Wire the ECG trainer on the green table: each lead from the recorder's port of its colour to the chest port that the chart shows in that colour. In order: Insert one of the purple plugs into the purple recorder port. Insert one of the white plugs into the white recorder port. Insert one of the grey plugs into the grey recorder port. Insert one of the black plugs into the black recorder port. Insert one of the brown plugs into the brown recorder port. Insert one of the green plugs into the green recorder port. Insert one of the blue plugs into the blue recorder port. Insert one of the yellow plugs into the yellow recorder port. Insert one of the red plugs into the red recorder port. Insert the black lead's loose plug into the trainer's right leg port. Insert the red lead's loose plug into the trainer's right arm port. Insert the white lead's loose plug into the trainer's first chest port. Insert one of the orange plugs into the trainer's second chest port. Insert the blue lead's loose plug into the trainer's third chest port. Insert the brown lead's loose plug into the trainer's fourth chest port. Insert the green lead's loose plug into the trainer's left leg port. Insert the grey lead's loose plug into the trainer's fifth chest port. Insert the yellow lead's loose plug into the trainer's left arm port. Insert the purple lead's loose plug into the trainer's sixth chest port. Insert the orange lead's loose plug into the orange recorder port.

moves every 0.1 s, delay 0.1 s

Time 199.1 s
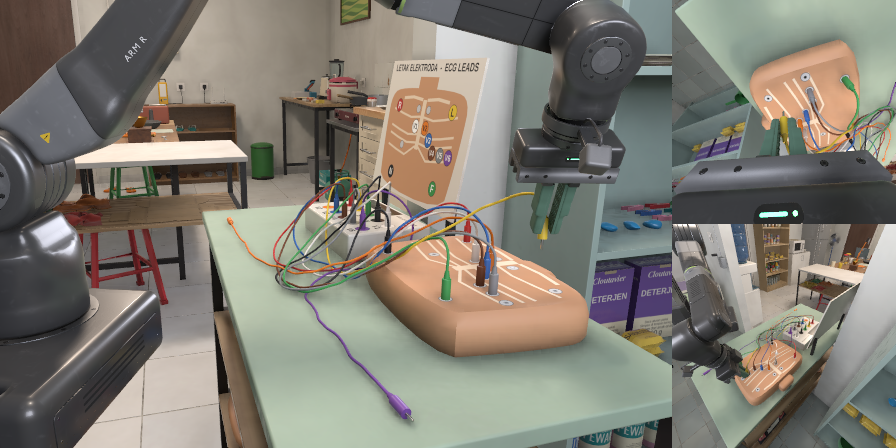C516 R566550423501590543400500503011e482457412

R510527508503501500500
R504524504
R501514501
hold
hold
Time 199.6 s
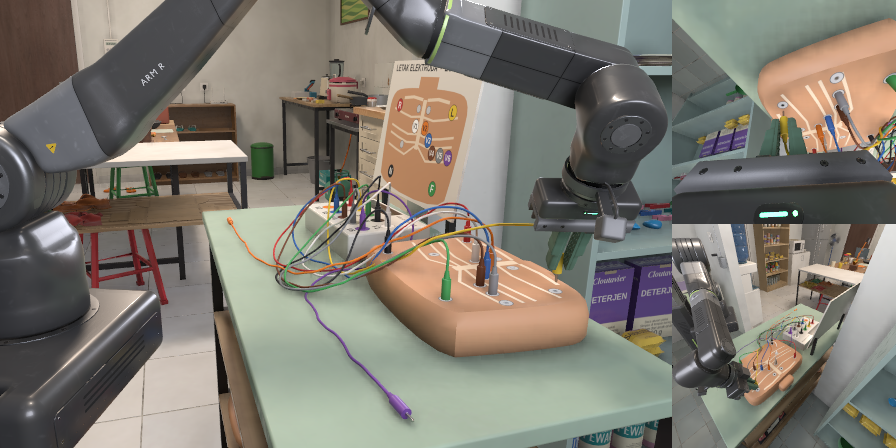C516 R573563426502586550400499505011e490467412

hold
hold
R500503500
R500507500
R500508500
R499508500
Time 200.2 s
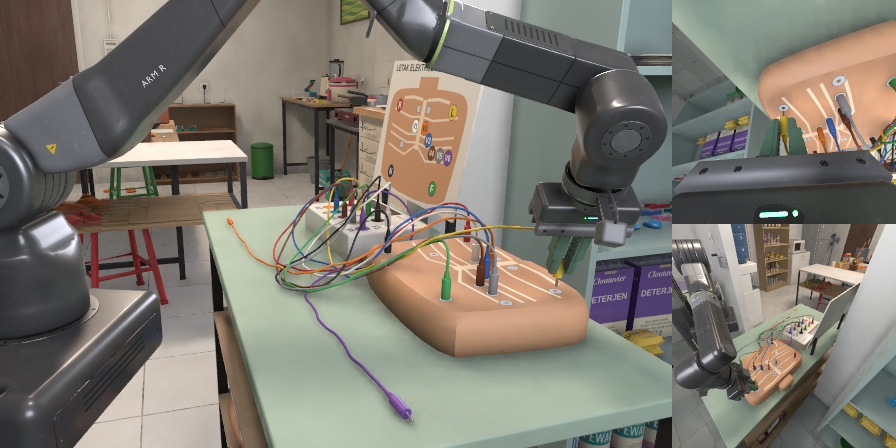C516 R573564426502587550400499505011e491468412

R499510501
R499513500
R500512500
R500510500
R500508500
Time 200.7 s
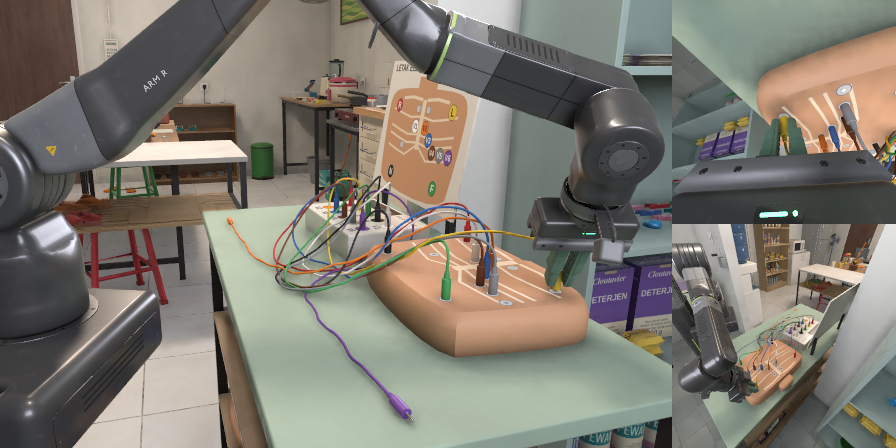C516 R573569426502586551400499505011e492470412

R500506500
R500502500
R500499500
R500498500
hold
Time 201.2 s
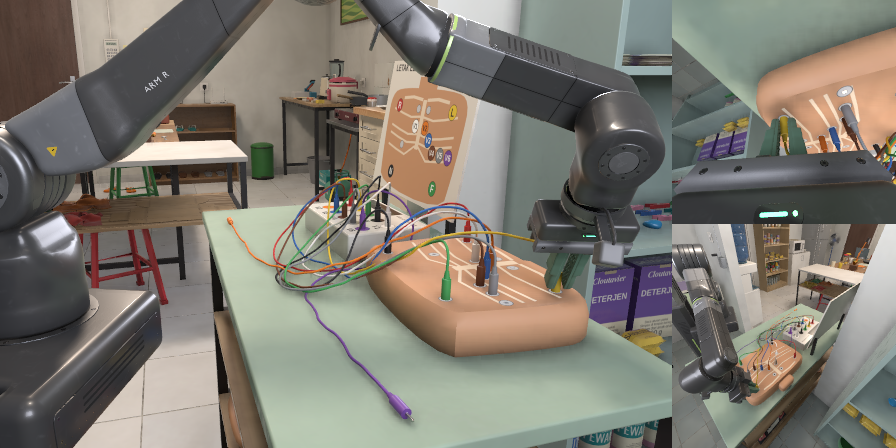C516 R573569426501586551400499505011e492470412

hold
R500498500499500499515
R500498500499500499508
hold
hold
R499498500
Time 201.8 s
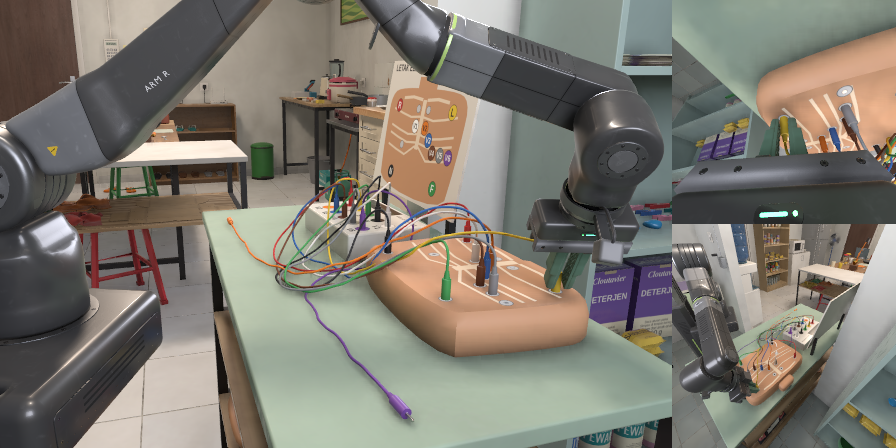C516 R573569426502587550400499505021e492470412

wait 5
R499499501
hold
hold
hold
R498488494
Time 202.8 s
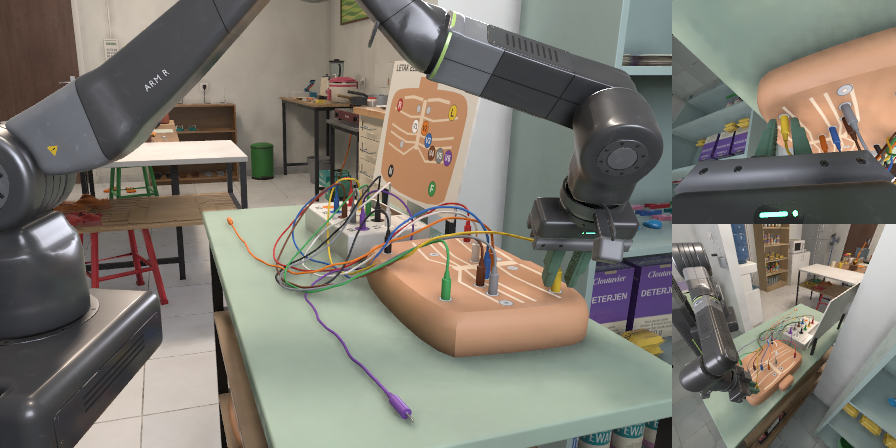C516 R573569426502587550400500505019e492469412

R495475486499500500500
R489465479492498500500
R481463476484495500500
R468470477476493500500
R456481478470492500495
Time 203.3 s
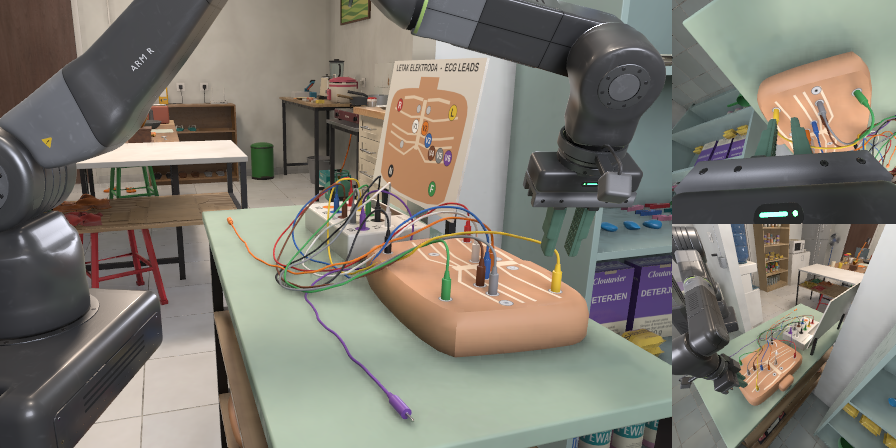C516 R567554416501594535400501500019e485460411

R450492479467491499500
R447500479466491498500
R446505478466491497500
R447507478467490496500
R448510478467490494500
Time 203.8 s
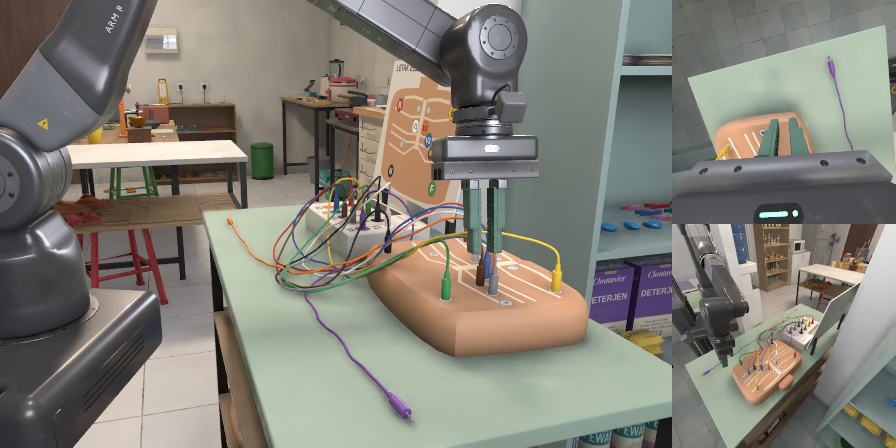C516 R539552404504597475401500484014e464442422

R450515478468491493500
R456521479470491492500
R462527480471491492500
R472531483474492492500
R483533486478493492500
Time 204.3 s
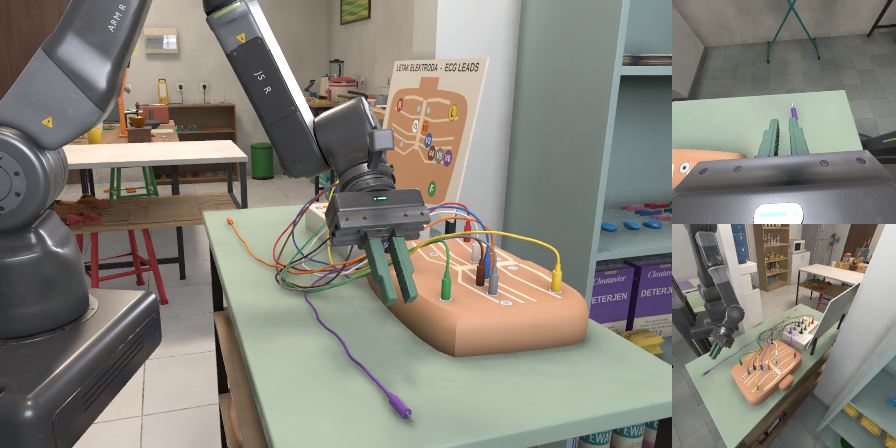C516 R515563392524566429406499467014e461441428

R492531490486495494500
R497527493494497497500
R498516495
R499506498
R499500500500500499500
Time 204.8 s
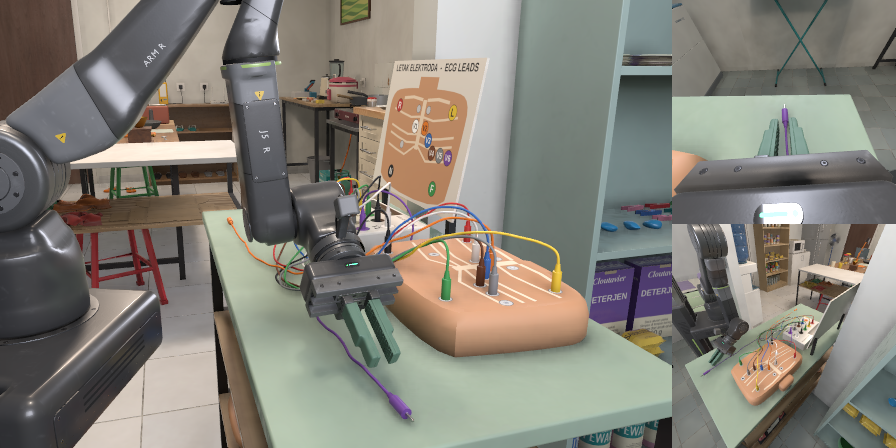C516 R512577387533551420408500461014e481457430

hold
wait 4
R500499500
hold
hold
R503502490
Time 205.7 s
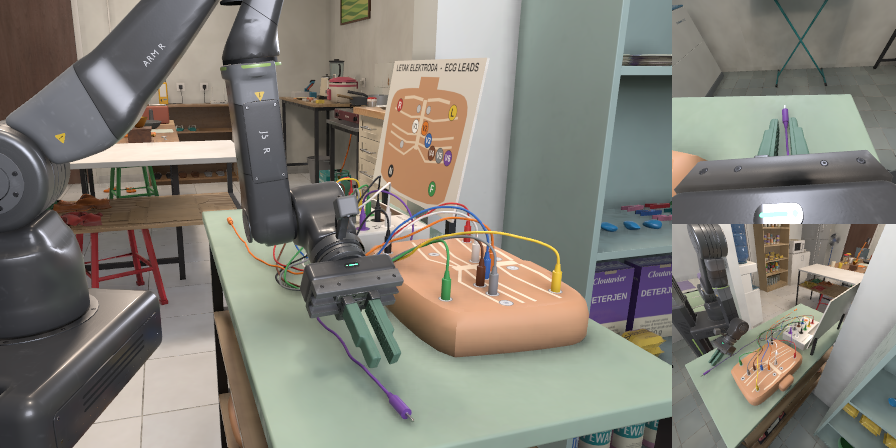C516 R513577387534550420408500461014e481458430

R506505481
R505508481
R504508486
R503508491
R501509495
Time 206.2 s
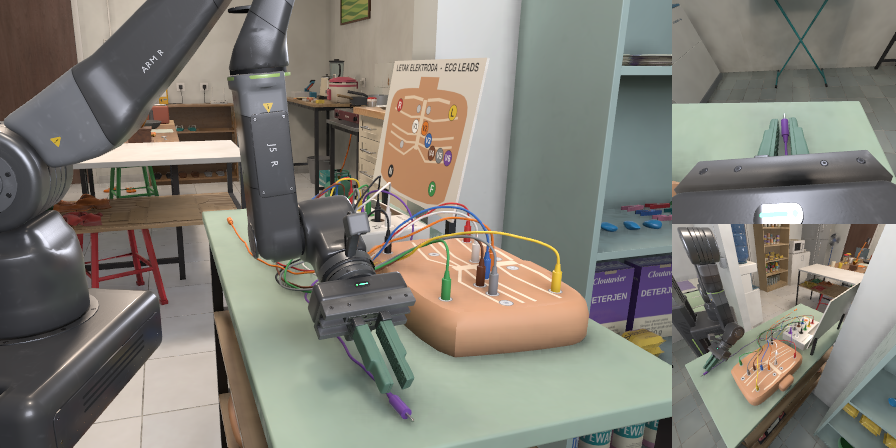C516 R515580379533550420408500461014e485461422

R500508497
R500506499500500500487
R499503500
R499501500
hold
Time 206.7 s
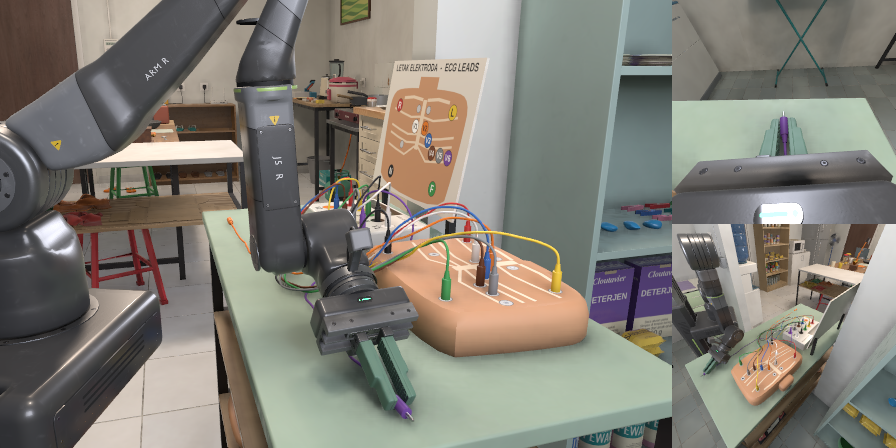C516 R516584378533550420408500461011e488464420

hold
hold
R498489503
R497477507501500501500
R496469510508503503500
R495465511515506506500
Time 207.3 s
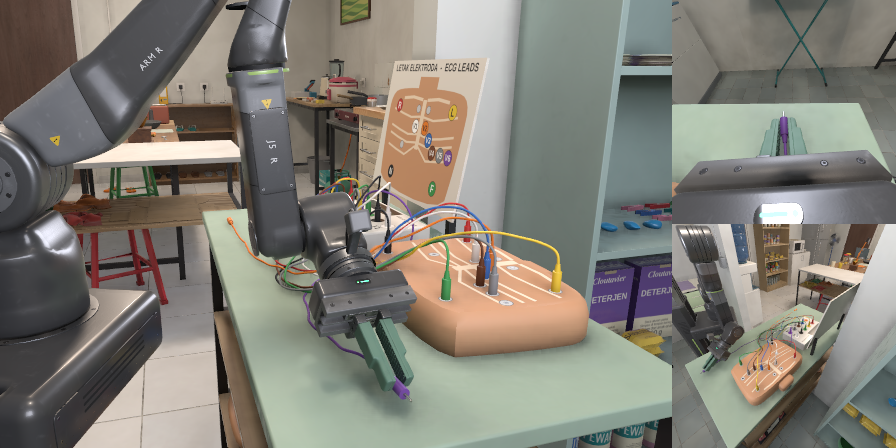C516 R515577380532553421408500462010e484460421

R495461512520507507500
R496460515523507507500
R499463518524507507500
R504467520523507507500
R504479516515504505500
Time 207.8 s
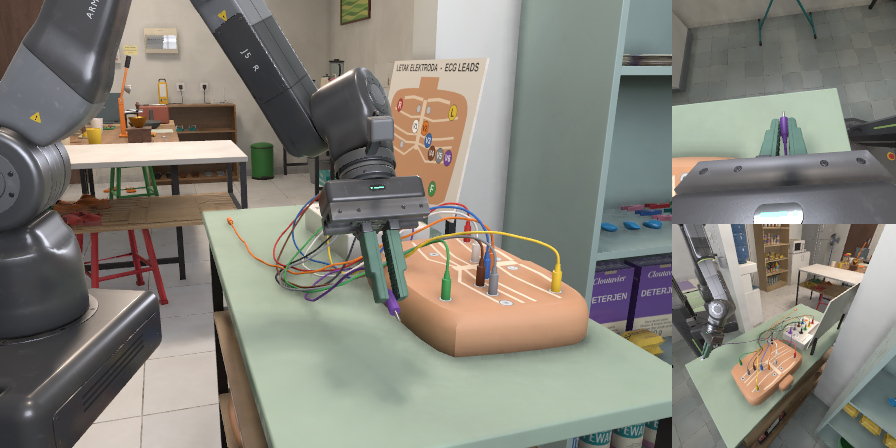C516 R514557388515583446403501474011e454436421

R501493507506501502500
hold
hold
R499499500
hold
R504496504504502501500
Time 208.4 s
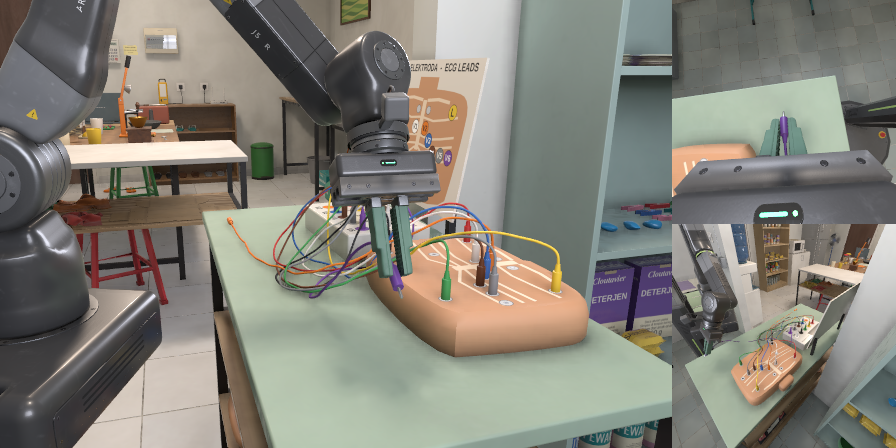C516 R515553391511588454403500476011e449433420

R517489515516505503500
R529484524526508505500
R536485527530509505500
R539489527532509504500
R540493526533508503500
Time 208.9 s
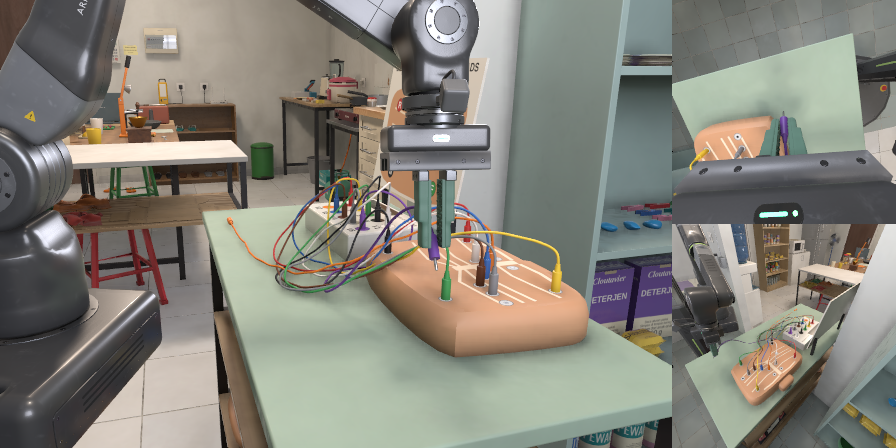C516 R528547401501599490401500488011e452434418

R540499524533508501500
R539506522532509500500
R534514520529508500500
R527525517520506500500
R519531512511504499500
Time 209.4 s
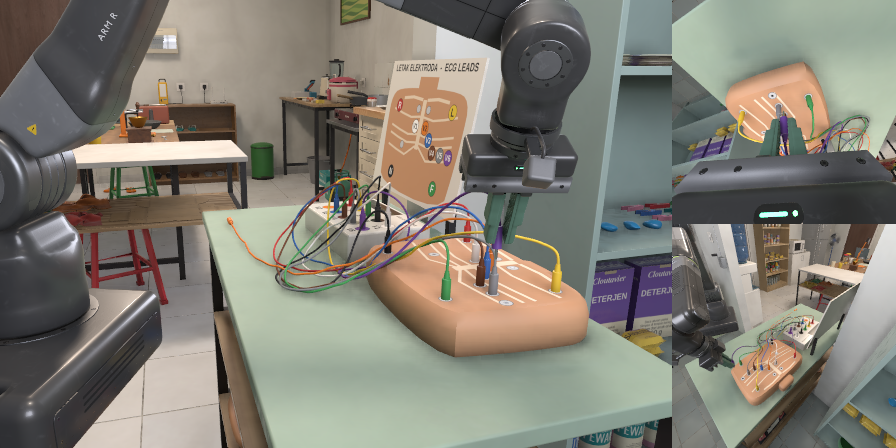C516 R549551413501589545400500503011e470446408

R509530508
R502523503
R500512501500500500500
hold
R499500501
